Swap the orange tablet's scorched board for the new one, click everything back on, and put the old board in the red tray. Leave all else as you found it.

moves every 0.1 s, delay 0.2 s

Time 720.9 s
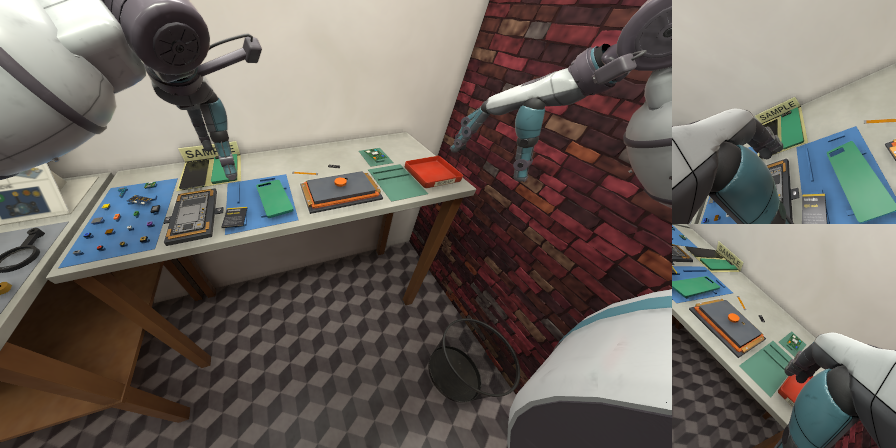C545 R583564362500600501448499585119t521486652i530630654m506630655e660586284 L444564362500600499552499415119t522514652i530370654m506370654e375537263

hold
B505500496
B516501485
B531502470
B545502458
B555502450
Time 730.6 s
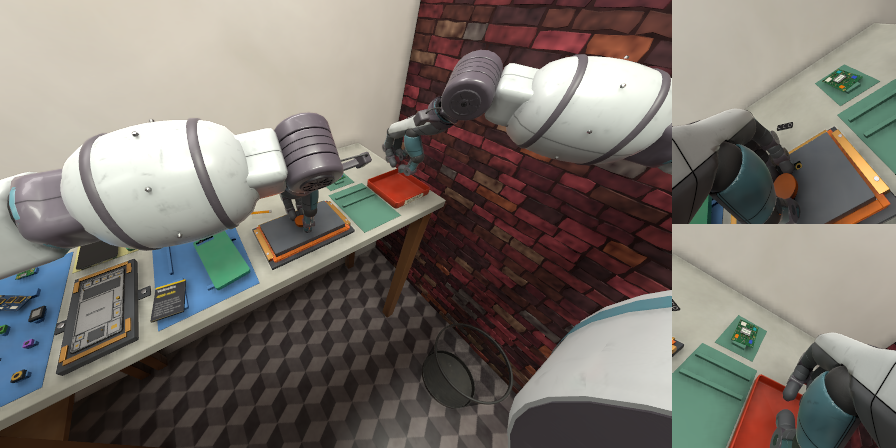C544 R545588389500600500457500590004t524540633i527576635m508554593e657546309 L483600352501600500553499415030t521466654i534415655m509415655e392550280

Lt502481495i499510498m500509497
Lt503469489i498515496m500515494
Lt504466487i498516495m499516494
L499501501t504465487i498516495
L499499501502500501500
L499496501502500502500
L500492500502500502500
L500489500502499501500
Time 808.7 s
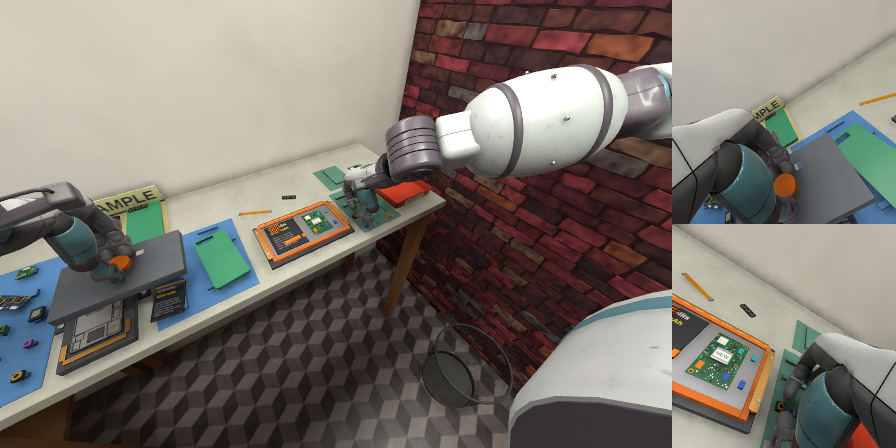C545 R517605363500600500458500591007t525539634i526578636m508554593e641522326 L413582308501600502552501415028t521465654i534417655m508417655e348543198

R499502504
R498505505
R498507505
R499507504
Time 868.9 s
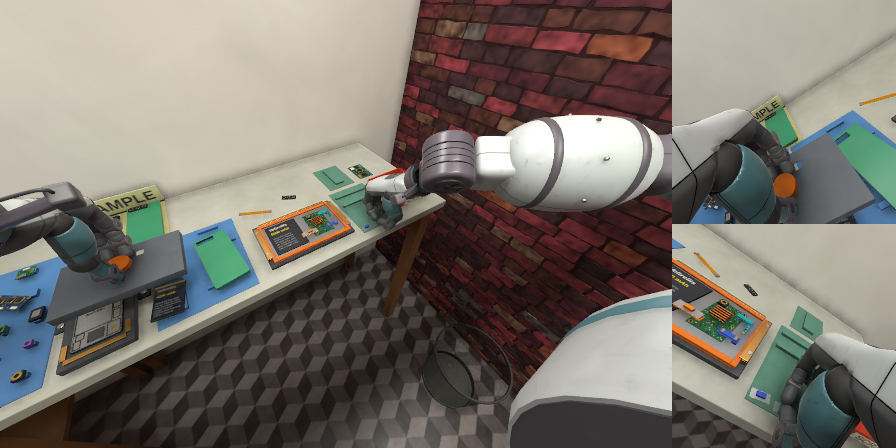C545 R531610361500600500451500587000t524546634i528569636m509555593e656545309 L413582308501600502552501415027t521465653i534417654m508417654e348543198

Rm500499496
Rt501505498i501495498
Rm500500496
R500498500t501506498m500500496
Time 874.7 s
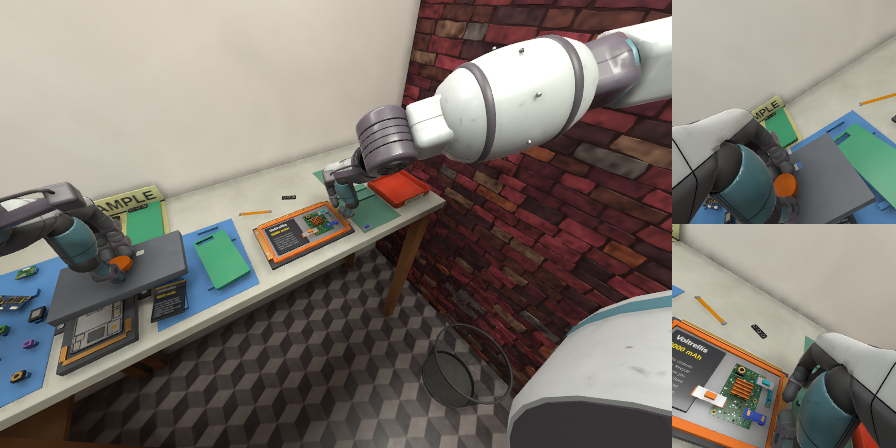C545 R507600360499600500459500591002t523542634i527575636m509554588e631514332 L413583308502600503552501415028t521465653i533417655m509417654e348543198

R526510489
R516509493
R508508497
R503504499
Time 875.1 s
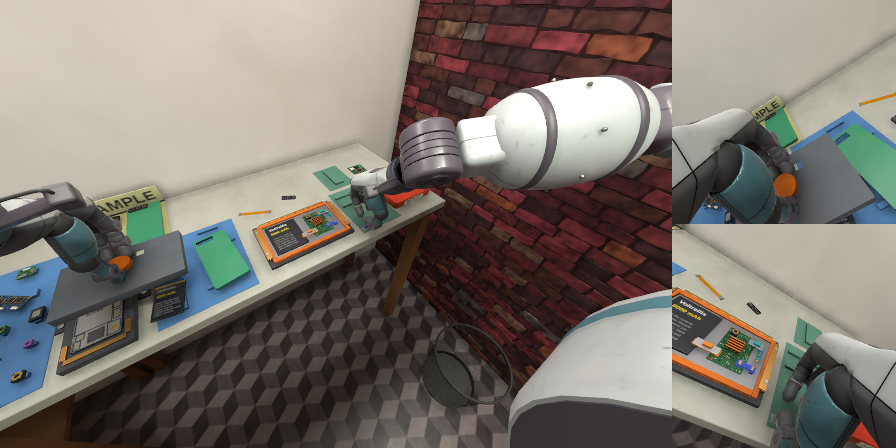C545 R522603354500600500458500591003t524542634i527575636m509555592e648530319 L413582308501600503552501415028t521465653i533417655m509417654e348543198

hold
R500500500
hold
hold
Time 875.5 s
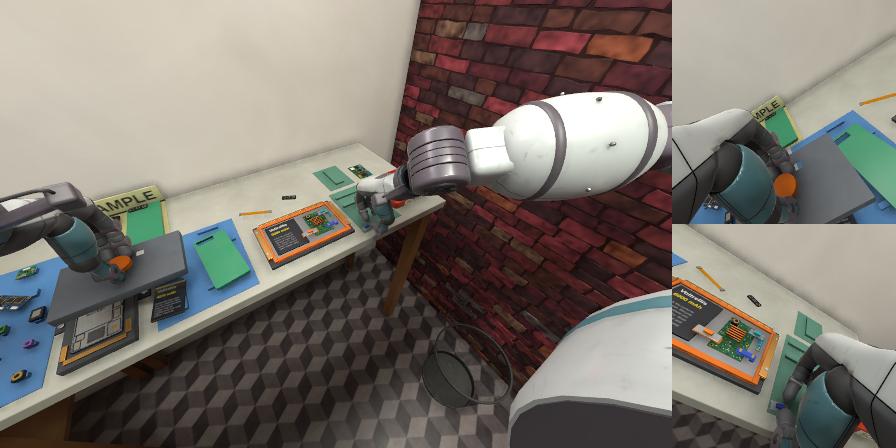C545 R524605353500600500458500591003t524542634i527575636m509555592e650534317 L413582308501600502552501415028t521465653i533417655m509417654e348543198

R499502502500498500500
R499503504500496500500
R499506505500494500500
R498508506501493501500
R498509505500494501500
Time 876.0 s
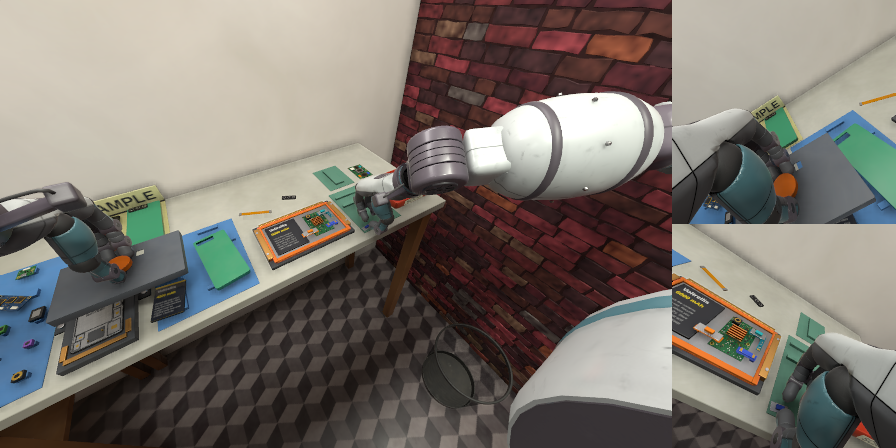C545 R524606354500600500455501589003t524542634i527575636m509555592e650534317 L413582308501600502552501415028t521465653i533417655m509417654e348543198

R499508503500495500500
R499506501
R499504501
hold
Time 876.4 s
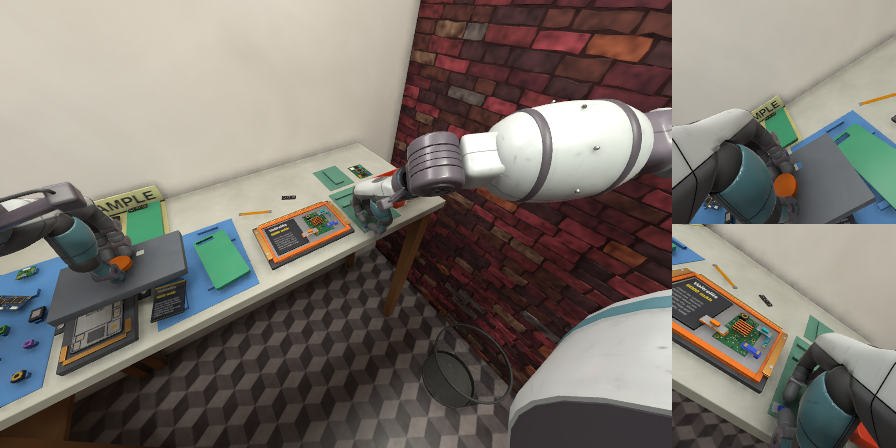C545 R523610356500600500447500585003t524542634i527575636m509555592e651535317 L413582308501600502552501415028t521465653i533417655m509417654e348543198

hold
R501500500
Ri500500499
Rt500502500i500498500
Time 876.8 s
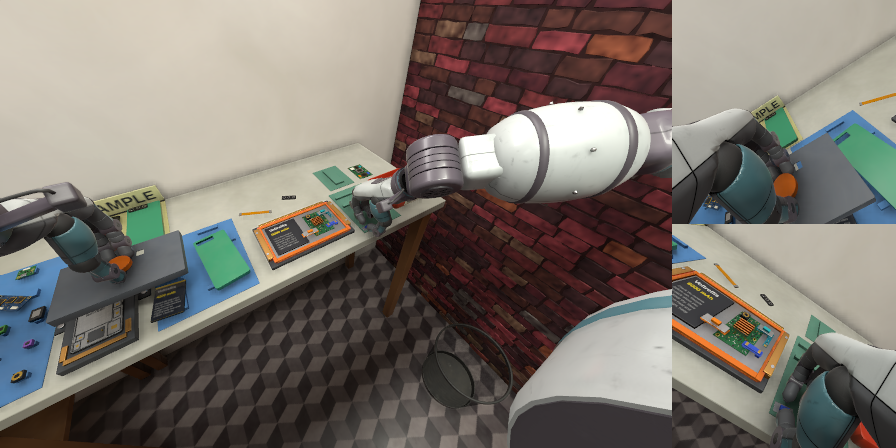C545 R523610356500600500447500585003t524542634i527575636m509555592e651535317 L413582308501600502552501415028t521465653i533417655m509417654e348543198

Rt500505500i501495500
Rt500505500
Rt500504500i501495500
Rt500504500i501495500
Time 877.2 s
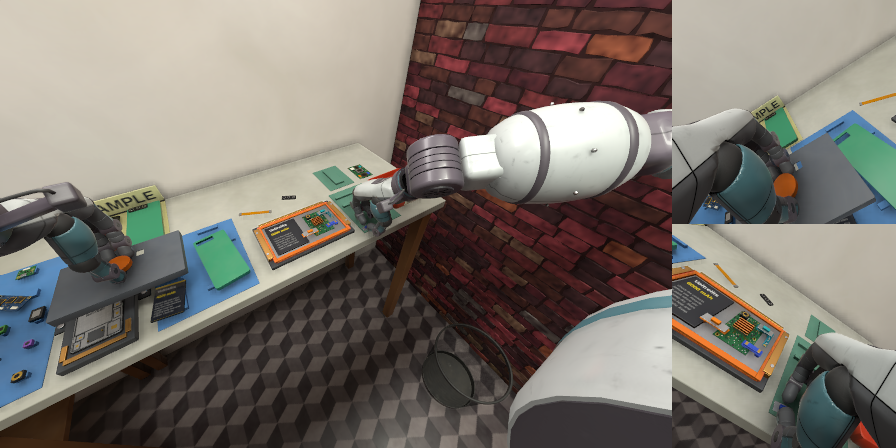C545 R523610356500600500447500585000t524545634i527572636m509555592e651535317 L413582308501600502552501415028t521465653i533417655m509417654e348543198

Rt500499499i500499499
Rt500501498i500498498m500500499
Rt500502498i500498498m500500496 Li500505498m499504499
Rt500504498i500496498
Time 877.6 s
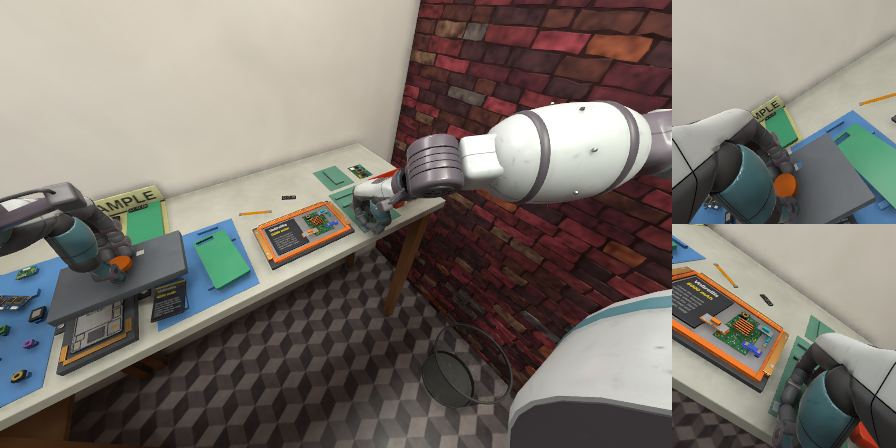C545 R523610356500600500447500585000t524546633i528568635m509555592e651535317 L413582308501600502552501415028t521465653i533417655m509417654e348543198

Rm500500496
R500499500t501505498i501495498m500500496
R499497500m500500496
R499494500m500500496
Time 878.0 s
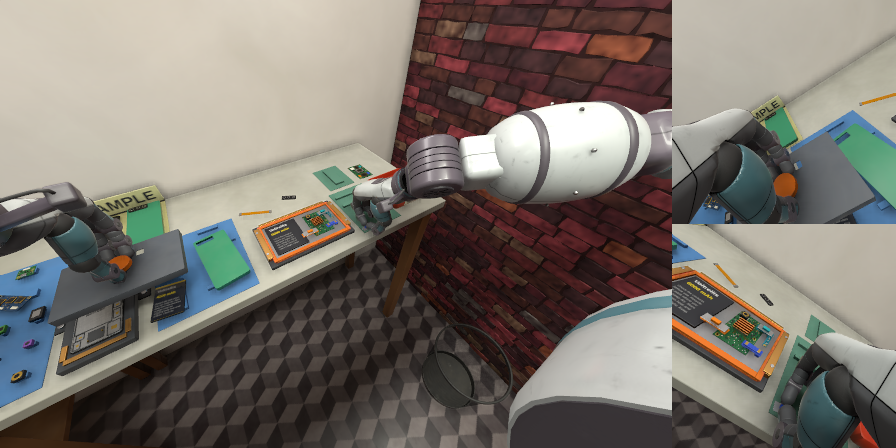C545 R523610356500600500447500585000t524546633i527568635m509555587e651535317 L413582308501600502552501415027t521465653i534417654m508417654e348543198

R497488500t501506498m500500496
R494484500500501500500
R485482500500503500500i501495497m500500496
R477484499500504500500e476468523
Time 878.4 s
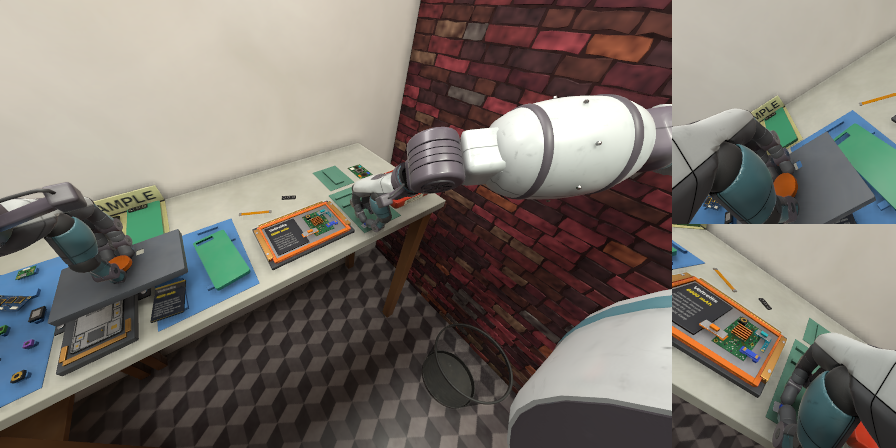C545 R522605356500600500448500585000t524547633i528568636m509555582e650533318 L413582308501600502552501415027t521465653i534417654m508417654e348543198

R469489499500505500500
R464496499500506500500
R466502499500506500500
R471505499500505500500
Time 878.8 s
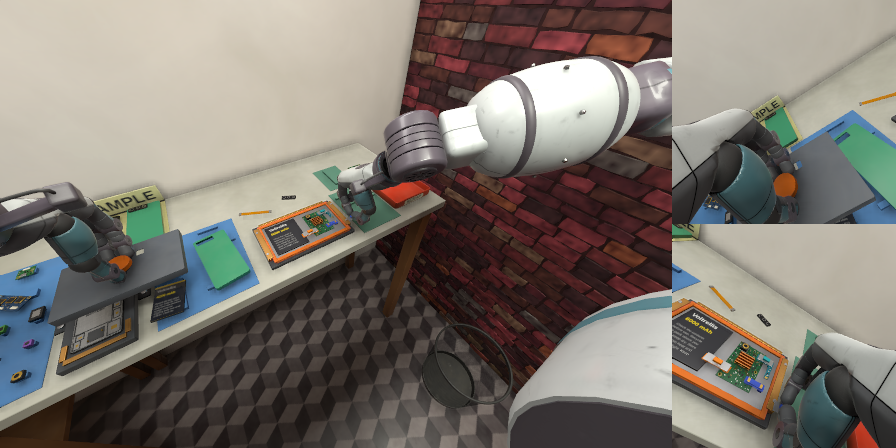C545 R510601356500600500454500589000t524547633i528568636m509555579e635517330 L413582308501600502552501415027t521465653i534417654m508417654e348543198

R481505499
R490505499
hold
hold
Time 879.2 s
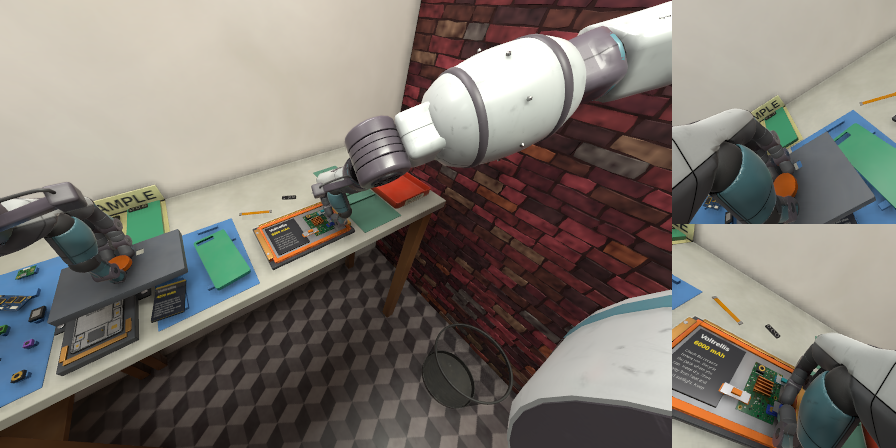C545 R501603355500600500458500591000t524547633i528568636m509555579e621509338 L413582308501600502552501415027t521465653i534417654m508417654e348543198

hold
hold
R500501500
R501503500
R501505500
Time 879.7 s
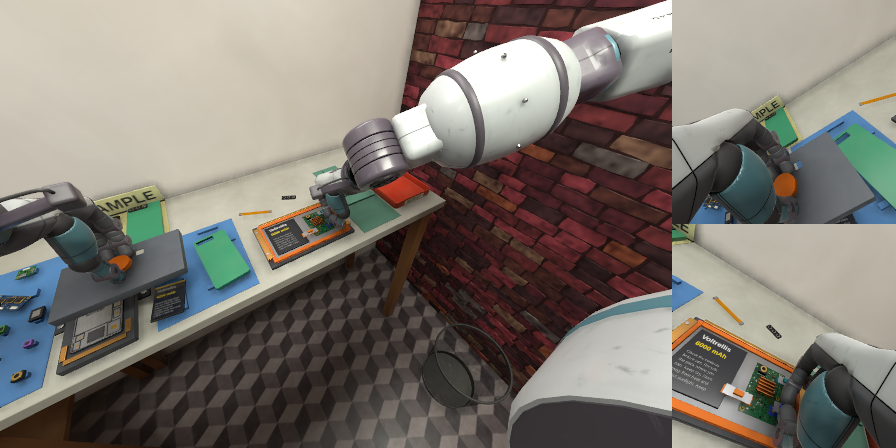C545 R500603356500600500458500591000t524547633i528568636m509555579e621509338 L413582308501600502552501415027t521465653i534417654m508417654e348543198

R501506500
R501505500
R500503500
R500503500
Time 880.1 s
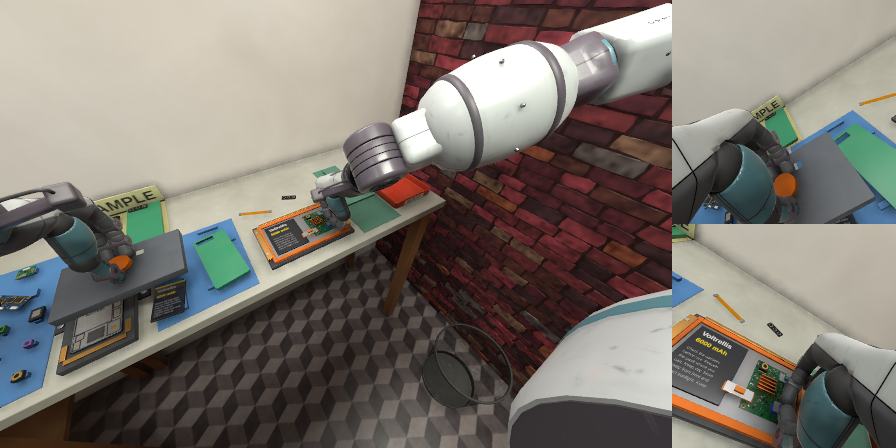C545 R501605356500600500458500591000t524547633i528568635m509555579e621510338 L413582308501600502552501415027t521465653i534417654m508417654e348543198

hold
hold
R500504500t501508496i501492496m500501500
R500506500t502510495i502490495
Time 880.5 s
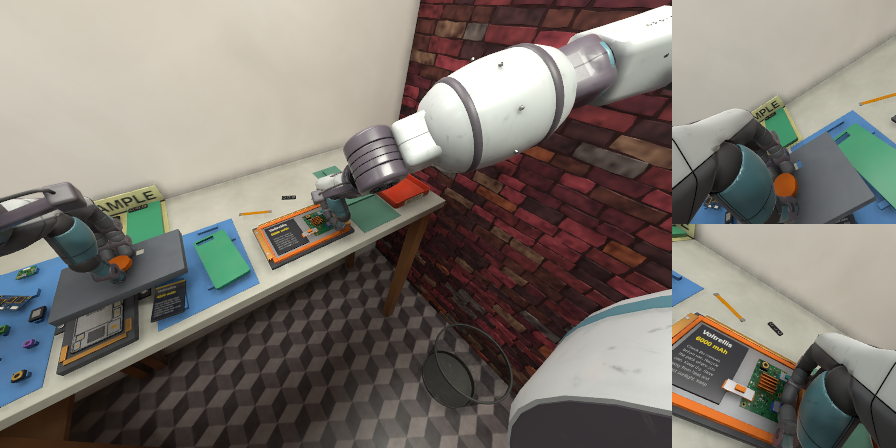C545 R501605356500600500458500591000t524547633i528568635m509555579e621510338 L413582308501600502552501415027t521465653i534417654m508417654e348543198

R500511500
R500515500
R500517500
R500518500
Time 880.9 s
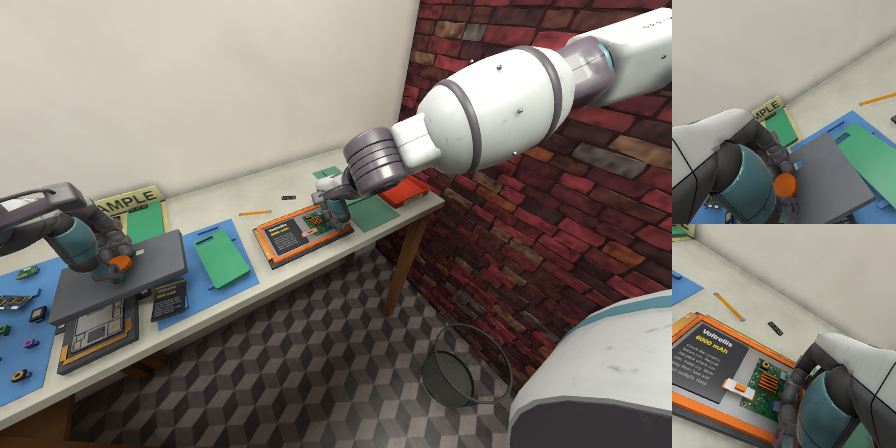C544 R500606356499600501458499591000t524546632i529568634m509556579e620511339 L413582308501600503552502415027t521465653i534417654m508417654e348543199

R501515499
R501510499
R500504499
R500498499
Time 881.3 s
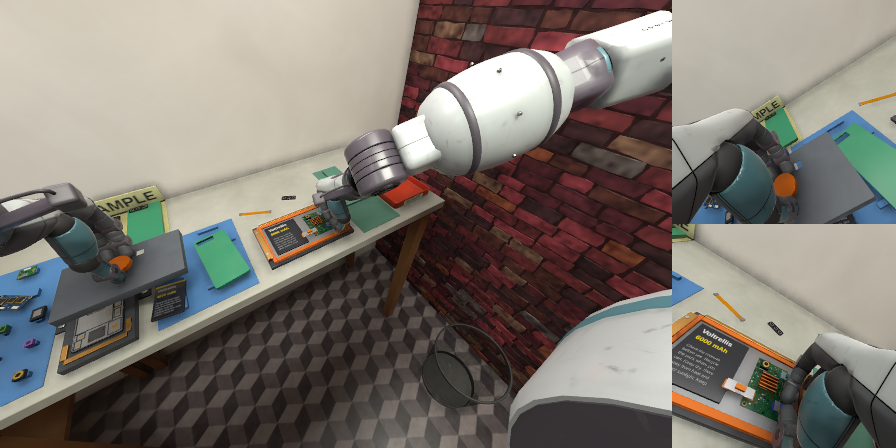C544 R501606356499600501458499591000t524546632i529568634m509556579e621511339 L413582308501600503552502415027t521465653i534417654m508417654e348543199

R500496499
R500496500
R500496500t501511495i501490494m500500499
Ri501489494
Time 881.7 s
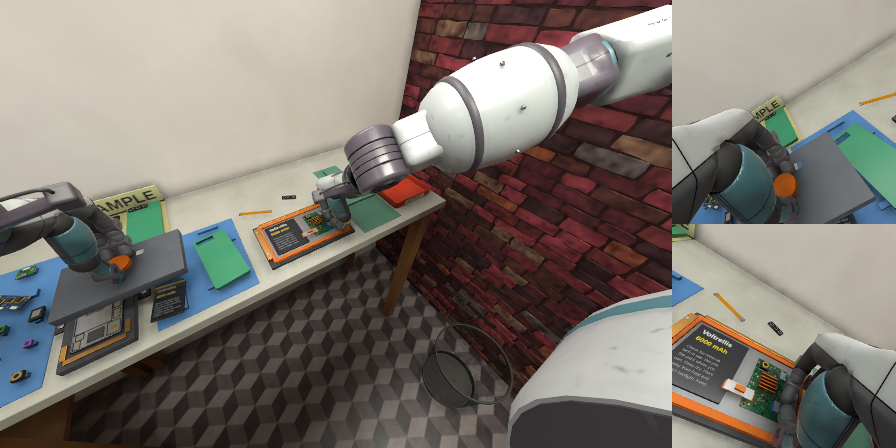C545 R501605355500600500458500591000t524547633i529568636m509556579e621510338 L413582308501600502552501415027t521465653i534417654m508417654e348543198

hold
R500497500t502511494i502489493
hold
Rt502511494i502490493
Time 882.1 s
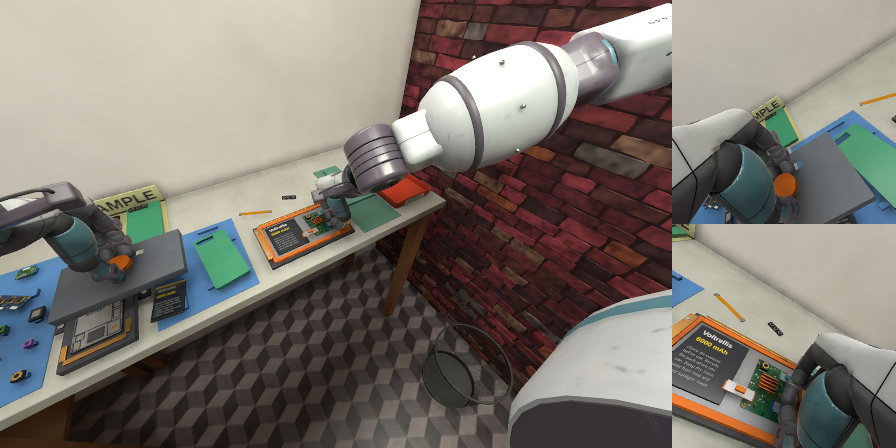C545 R501605355500600500458500591000t523547634i527568636m509556578e621510338 L413582308501600502552501415027t521465653i534417654m508417654e348543198

R500498500t501505497i501495497
R500499500t499500500i499500500
R501497502t500499500i500501500 L501500500
R502495504 L502500501
R504492511t500498500i500502500 L507500504
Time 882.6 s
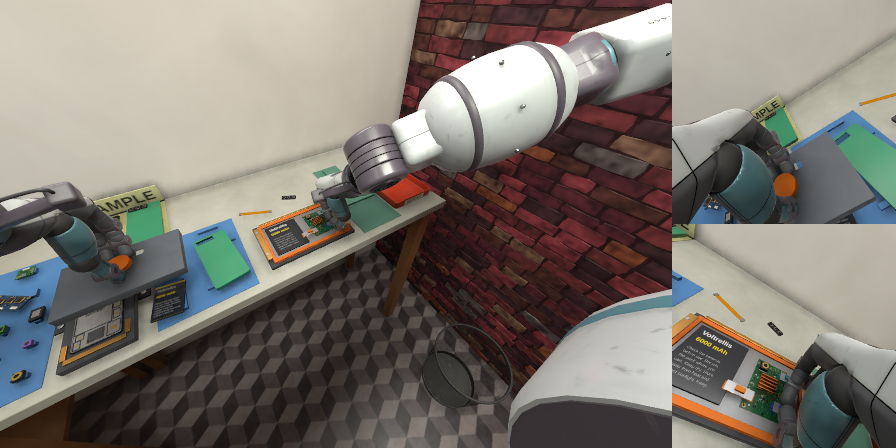C545 R501605355500600500458500591000t524547634i528568637m509556578e621510338 L413582308501600502552501415027t521465653i534417654m508417654e348543198

R507491519t500496500i499505500m500499506 L514500509
R512491529t501495499i499507499m500499507 L524500515e506498535
R515493538t501497499m500500507 L533500521e508497546
R517496544i500502499m499500508 L540500525e512497554
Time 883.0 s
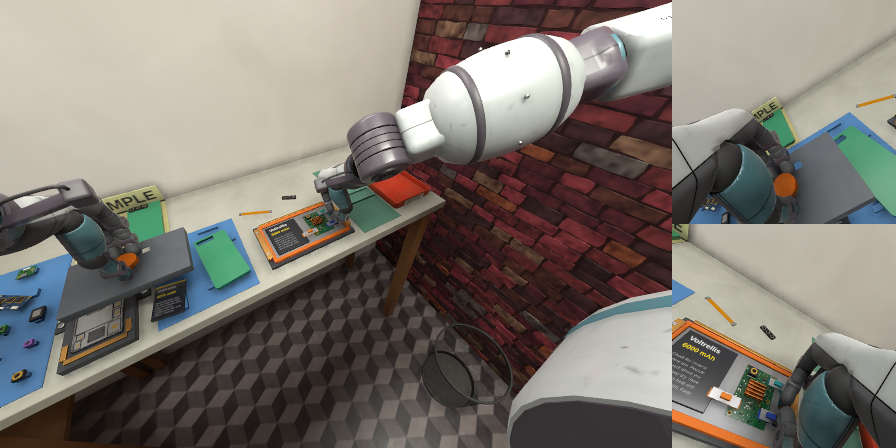C544 R503601362500600500458500591000t523544634i527571636m509555581e626510335 L417582310501600503552501415027t521465653i534417654m508417654e349543207

R518499548m499500507 L543500527e517498559
R519501549e511511495 L544500527e520499559
R519501548m500500502 L545500527e523499558
R519501548m500500501 L545500527e525500555
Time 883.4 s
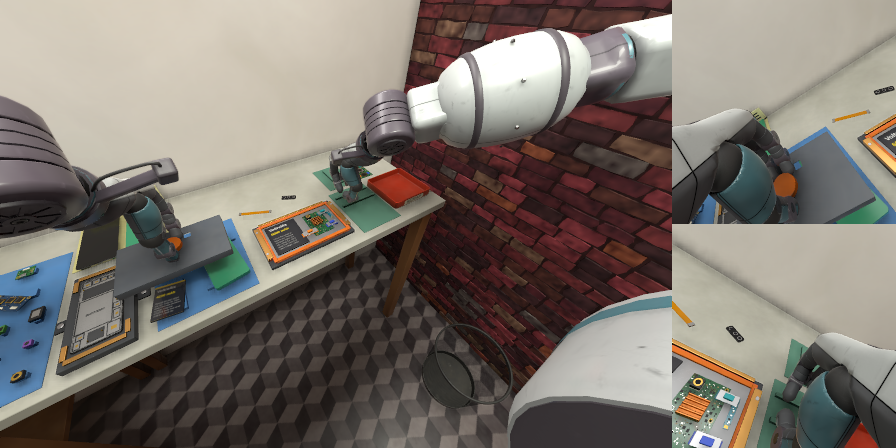C545 R510599381500600500458500591003t524541633i527575635m508555591e631514332 L435582321501600502552501415027t521465653i534417654m508417654e356542231

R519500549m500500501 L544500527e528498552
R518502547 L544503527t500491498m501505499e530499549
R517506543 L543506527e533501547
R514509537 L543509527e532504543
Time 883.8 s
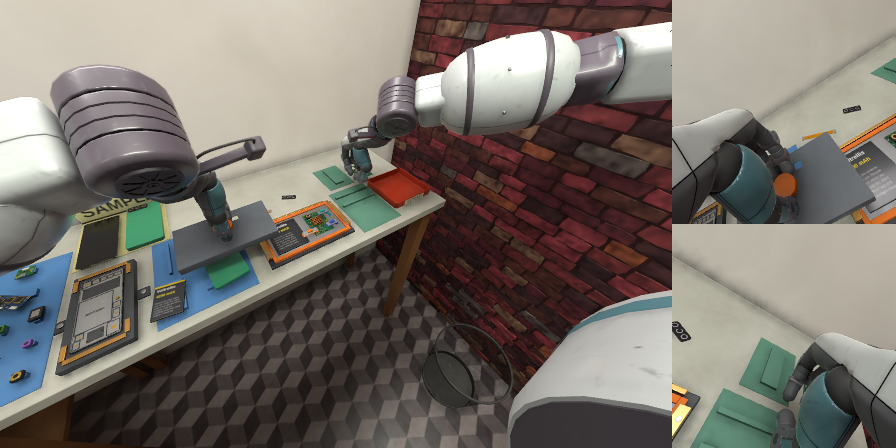C545 R518599402500600499458501591003t524541633i527575635m508555592e632515332 L454582332501600502552501415027t521465653i534417654m508417654e368541254

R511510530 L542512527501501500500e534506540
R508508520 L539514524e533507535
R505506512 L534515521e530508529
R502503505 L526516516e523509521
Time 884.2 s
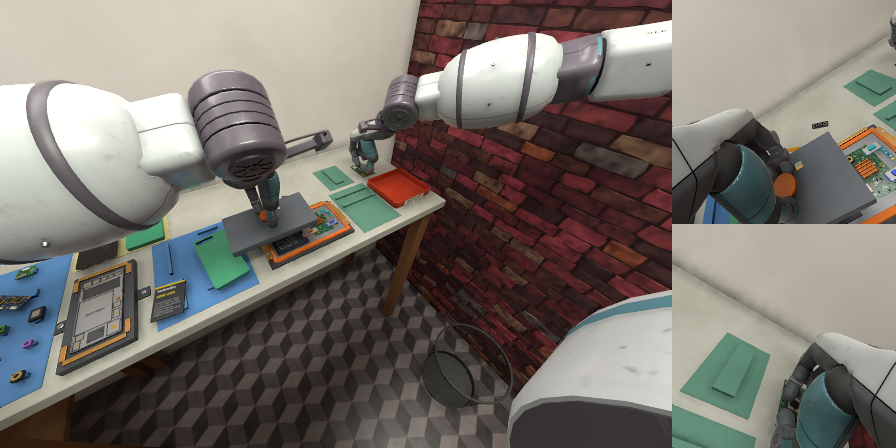C545 R524603417500600499458501591003t524541633i527575635m508555593e629515334 L472587344501600502552501414028t521465653i534418654m509417655e383543271

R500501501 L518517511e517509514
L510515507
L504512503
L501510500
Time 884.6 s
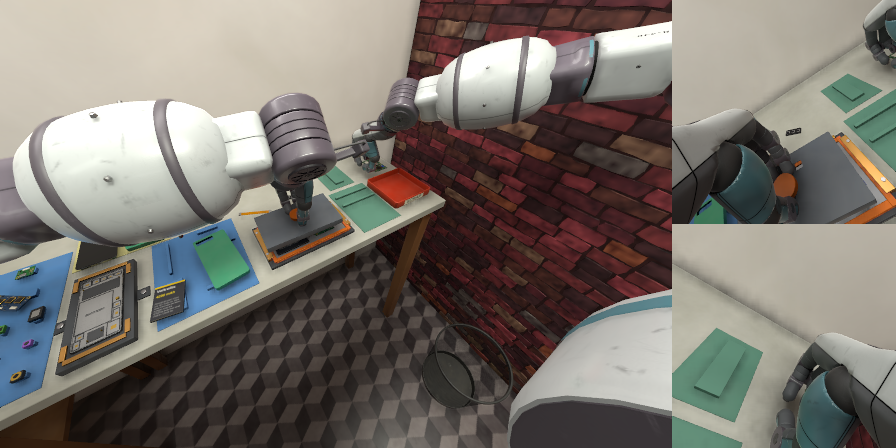C545 R525605419500600500458500591003t524541633i527575635m508555593e629516334 L483594350501600502551502414028t521465653i534418654m509417655e391547278

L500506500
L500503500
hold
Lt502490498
